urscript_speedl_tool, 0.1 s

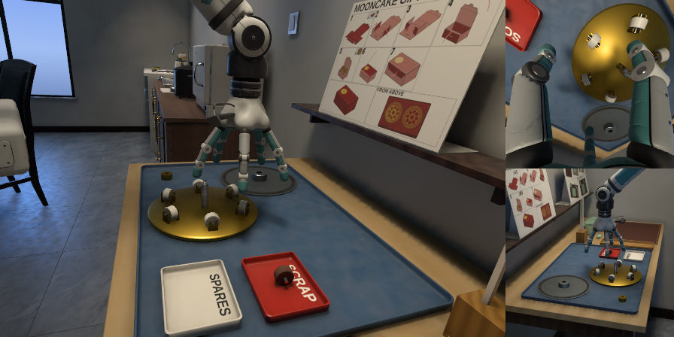R -10 218 595, 0 100 0, -8 0 100, 158, tips 0 -87 148, 87 -29 146, 52 71 148, -52 71 148, -87 -28 146. Camera 342, 2 34 94, 100 -7 0

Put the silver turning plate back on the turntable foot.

speedl(in_tool([0.000, 0.000, 0.000, 0.00, 0.00, 0.00]), a=5)
rq_move(0)
set_thumb([0.000, 0.000, 0.000])
set_index([0.000, 0.000, 0.000])
set_middle([0.000, 0.000, 0.000])
set_ring([0.000, 0.000, 0.000])
set_little([0.000, 0.000, 0.000])
